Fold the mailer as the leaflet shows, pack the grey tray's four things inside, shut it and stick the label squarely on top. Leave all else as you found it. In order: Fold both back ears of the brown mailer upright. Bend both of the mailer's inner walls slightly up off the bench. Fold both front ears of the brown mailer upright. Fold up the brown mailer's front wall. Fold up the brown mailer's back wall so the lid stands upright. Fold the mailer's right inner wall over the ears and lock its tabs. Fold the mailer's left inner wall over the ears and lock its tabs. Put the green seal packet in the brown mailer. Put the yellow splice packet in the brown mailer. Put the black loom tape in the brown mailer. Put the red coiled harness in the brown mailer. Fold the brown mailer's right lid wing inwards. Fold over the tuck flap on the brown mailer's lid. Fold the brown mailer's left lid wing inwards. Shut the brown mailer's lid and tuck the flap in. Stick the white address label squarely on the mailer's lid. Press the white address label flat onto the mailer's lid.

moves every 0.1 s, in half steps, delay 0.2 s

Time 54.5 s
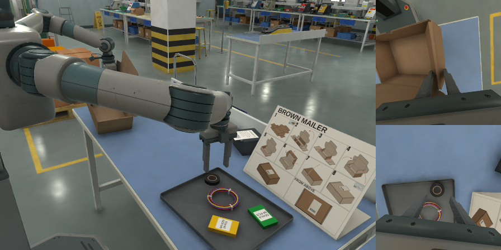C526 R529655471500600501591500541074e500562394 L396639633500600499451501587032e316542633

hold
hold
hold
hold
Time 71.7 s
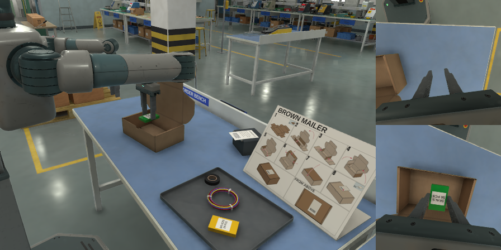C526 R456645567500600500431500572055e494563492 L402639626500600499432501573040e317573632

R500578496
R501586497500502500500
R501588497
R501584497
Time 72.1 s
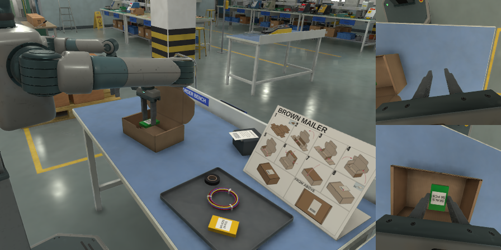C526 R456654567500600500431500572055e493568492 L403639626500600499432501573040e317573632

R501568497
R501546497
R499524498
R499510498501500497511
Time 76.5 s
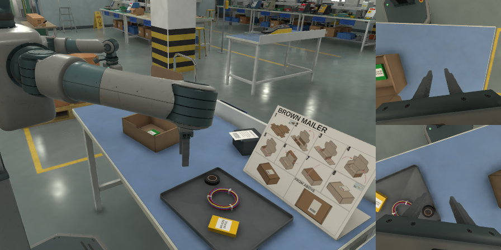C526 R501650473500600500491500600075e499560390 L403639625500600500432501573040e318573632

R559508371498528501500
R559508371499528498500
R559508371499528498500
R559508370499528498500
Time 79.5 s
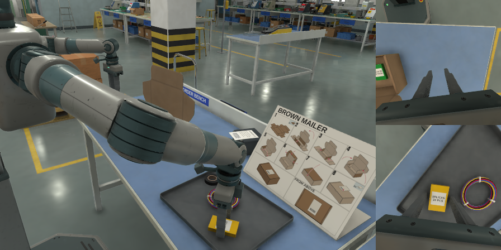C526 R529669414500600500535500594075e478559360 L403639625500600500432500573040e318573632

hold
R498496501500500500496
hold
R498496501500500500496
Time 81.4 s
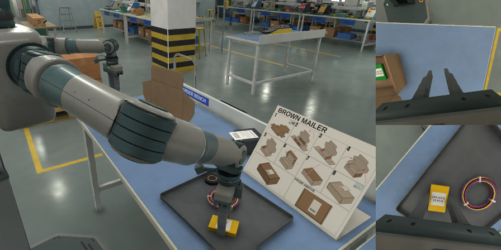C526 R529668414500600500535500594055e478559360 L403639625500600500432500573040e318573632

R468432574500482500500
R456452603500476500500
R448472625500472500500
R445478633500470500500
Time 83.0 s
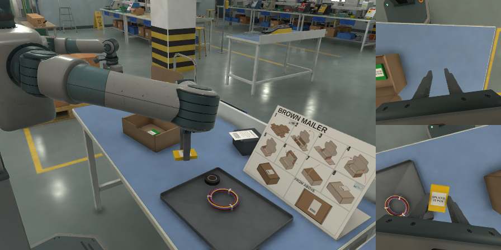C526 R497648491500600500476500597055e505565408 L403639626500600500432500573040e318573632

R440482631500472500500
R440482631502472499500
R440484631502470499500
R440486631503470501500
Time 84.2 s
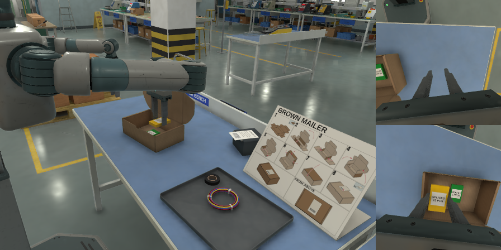C526 R470645552500600499432501573055e502566473 L403639626500600499432501573040e318573632

hold
R499498498
hold
hold
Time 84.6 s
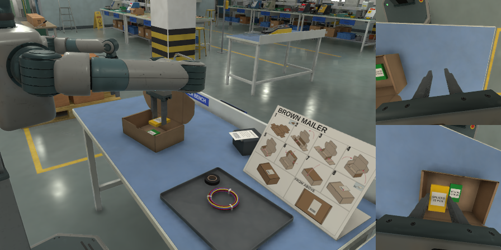C526 R469645553500600500431500573055e502567475 L403639626500600500432501573040e318573632

R500498496
hold
hold
hold
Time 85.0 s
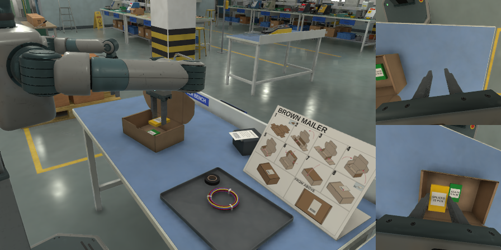C526 R469645553500600500431500573055e502567475 L403639626500600499432501573040e317573632

hold
R499528498
R500556496
R500580496
R500586496502502499500
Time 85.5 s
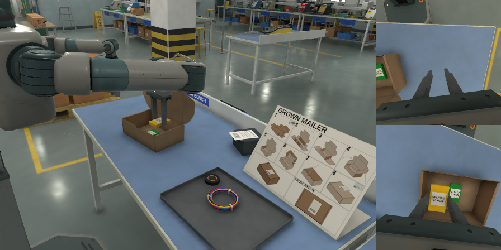C526 R469647553500600500431500573055e502567475 L403639626500600499432501573040e317573632

R501586497
R498584496
R500568496
R498548496
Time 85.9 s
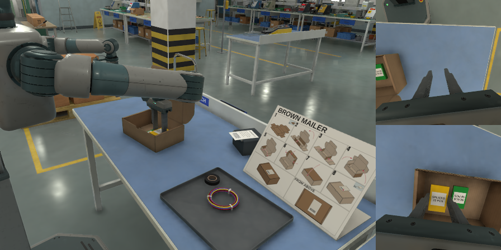C526 R470662552500600500432500573055e500575475 L403639626500600499432501573040e318573632

R499524498
R499510498500500500512
hold
hold
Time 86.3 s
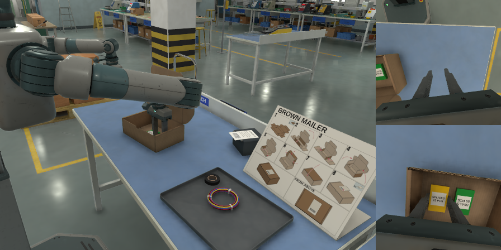C526 R470670552500600500432500573055e499581475 L403639626500600499432501573040e317573632

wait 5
R500498496
hold
hold
hold
R501478497
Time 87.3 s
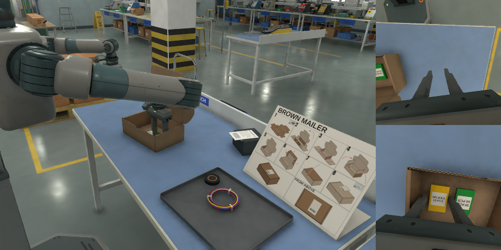C526 R470670552500600500432500573067e499581475 L403639626500600499432501573040e318573632

R499454498
R499414498
R500386496
R506374489500504500500
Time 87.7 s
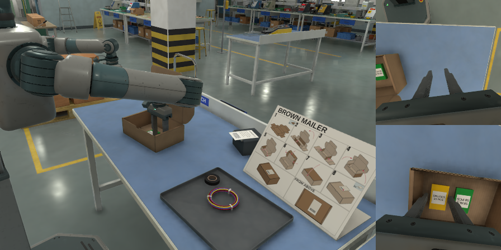C526 R470666552500600500432500573067e499580475 L403639626500600499432501573040e318573632

R513384475500512500500
R535422444500528500500
R557462413498544501497
R576492391499554503500
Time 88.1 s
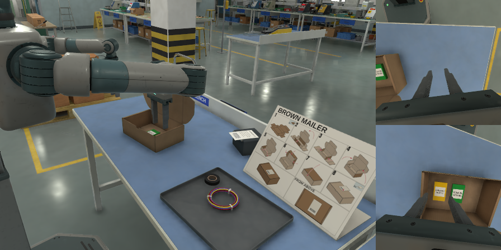C526 R471647550501600500435500576067e502569472 L403639626500600499432501573040e317573632

R583502381500556500500e526496375
R582506379500554500500e520496370
R581508382500552500500e513496374
R581512382500552500500e505500372
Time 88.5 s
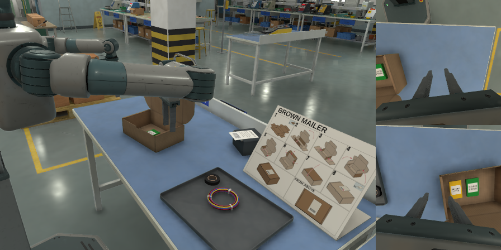C526 R485645531500600500464500593064e508566449 L403639626500600499432501573040e318573632

R581514382498550501500e499502377
R580516380498548501500e493498379
R578518381500546500500
R578520379500546500500
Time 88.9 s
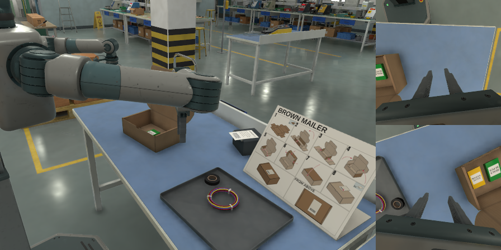C526 R497647514500600500489500599064e509566432 L403639626500600499432501573040e317573632

R576520380499544498500
R576518380499544498500
R574518381500544500500
R576520380500548500500
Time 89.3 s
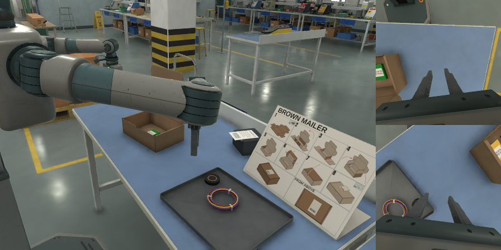C526 R512651491500600500518500598064e505566408 L403639625500600500432501573040e318573632

R569522385500546500500
R551516418499534498500
hold
R508500488
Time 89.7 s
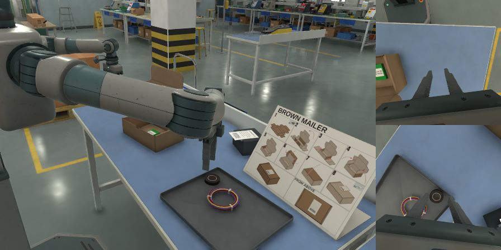C526 R523654474500600501541500591064e501566396 L403639625500600500432501573040e318573632

hold
hold
R497498499500500500500
R498508501500506500513
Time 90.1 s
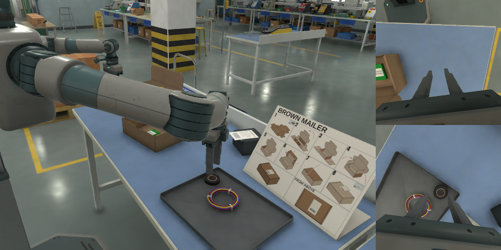C526 R526655471500600500545500589064e500566392 L403639626500600500432501573040e318573632

R498526505500514500500
R500542511500524500500e508516525
R501552513500528500500e510518528
R502554510500524500500
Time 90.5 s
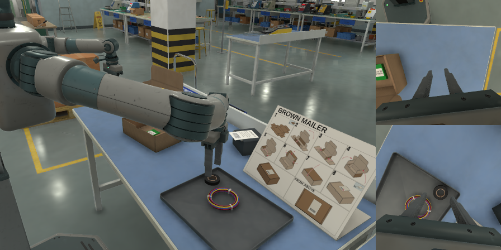C526 R526657472500600500549500587077e500566393 L403639625500600500432501573040e318573632

R500554504
R498546501
R497534499500502500500
R497518499
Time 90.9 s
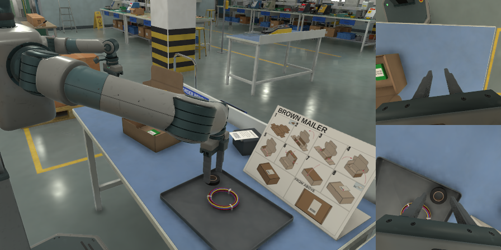C526 R526666473500600500560500580077e501569397 L403639626500600500432501573040e318573632

hold
R497502499
hold
R499498498500500500493
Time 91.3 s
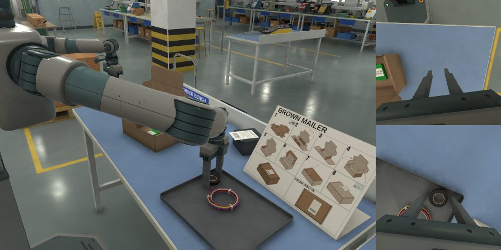C526 R526670473500600500560500580077e501571398 L403639625500600500432501573040e318573632

hold
R498498501500500500493
R498498501
R498498501500500500493
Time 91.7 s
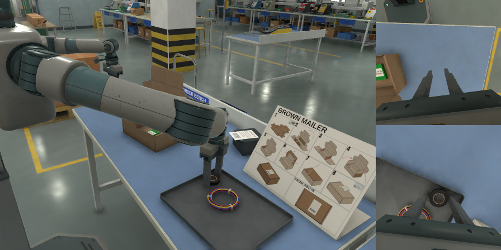C526 R526670473500600500560500580063e501571398 L403639626500600500432501573040e318573632

hold
R497498499500500500493
hold
hold
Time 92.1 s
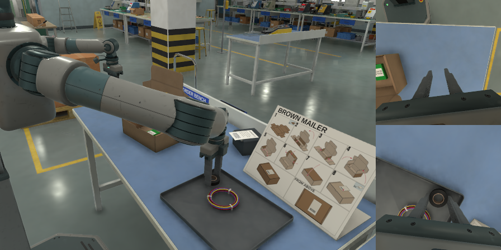C526 R526670473500600500560500580056e501571398 L403639625500600500432501573040e318573632

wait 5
R498498501
hold
hold
R497484499
R496468502
R488440512
R474422526500502500500
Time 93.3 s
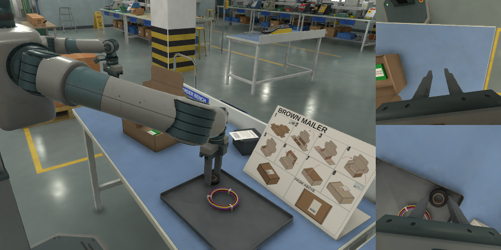C526 R526668473500600500560500580056e501571397 L403639626500600500432501573040e318573632

R451424555500506500500
R429442579e521486550
R414458596500504500500
R410466602
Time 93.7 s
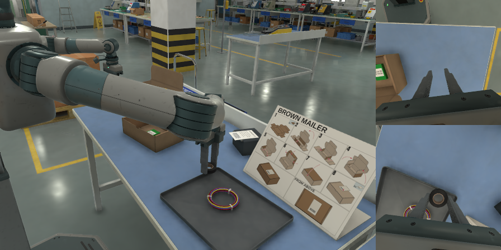C526 R521658479500600500562500579056e502568398 L403639625500600500432500573040e318573632

R411468604
R411470604500498500500
R409470605
R409470605500496500500e516502617
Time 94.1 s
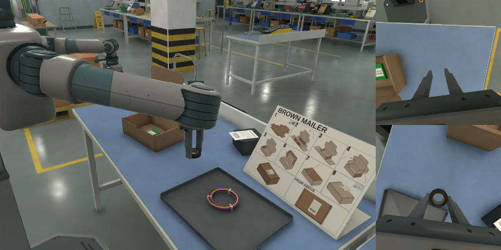C526 R506652496500600500563500578056e506568410 L403639626500600500432501573040e318573632

R410472607e511502621
R412474606e507500621
R413476608e500502626
R414476607e493504629
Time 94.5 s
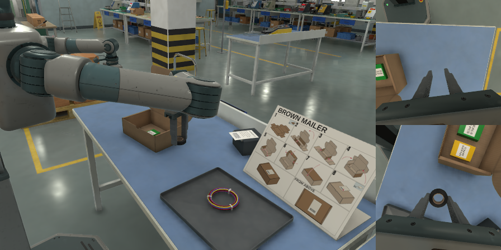C526 R492648514500600499561500579056e509568429 L403639626500600500432501573040e318573632

R415480609e485506632
R415486609e479502632
R413490610503498501500
R415494609
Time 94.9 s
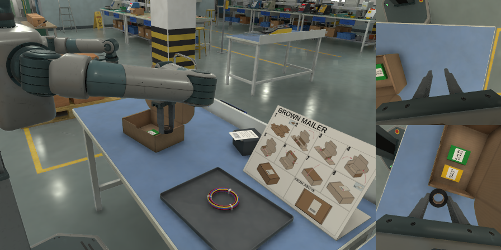C526 R477644532500600499561500579056e508569451 L403639626500600500432501573040e318573632

R416496611
R416500611502498499500
R416504611
R415506609
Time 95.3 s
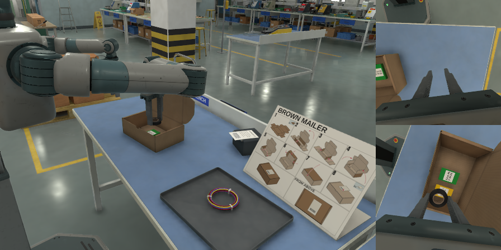C526 R461644553500600500561500580056e500570478 L403639626500600500432501573040e318573632

R415506609
R418506601
R443504571
R470502536
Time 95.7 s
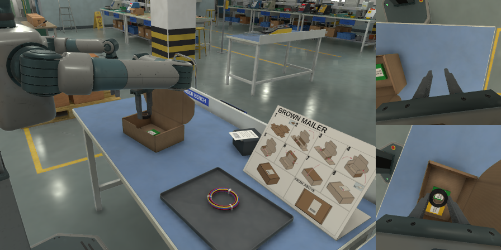C526 R447645572500600499560500580056e488571498 L403639626500600500432501573040e318573632

hold
hold
hold
hold
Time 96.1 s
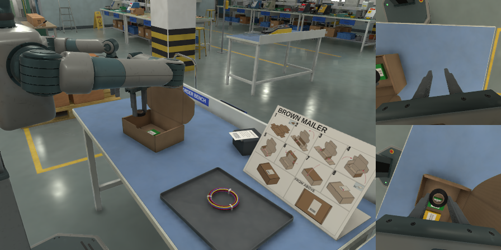C526 R443646577500600500560500580056e485572503 L403639626500600499432501573040e318573632

hold
R499526498
R499554498
R500578496
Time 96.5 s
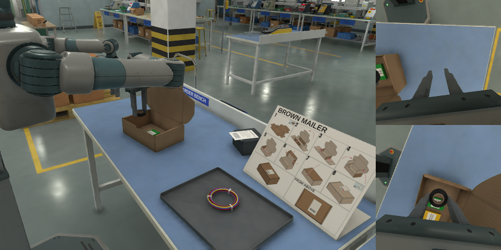C526 R443646577500600500560500580056e485572503 L403639626500600499432501573040e318573632

R501584497
R499586498
R499584498
R499566498
